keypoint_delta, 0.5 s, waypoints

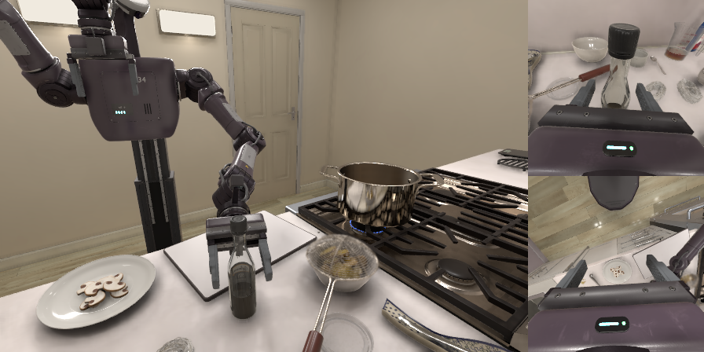R -384 2 688, 0 100 0, 96 0 28, 110. L -41 292 360, 18 28 -94, -98 1 -19, 75. Camera 384, -1 32 95, 100 2 0

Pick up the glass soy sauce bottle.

R500500500500500500500500500 L502515500505501502495502500
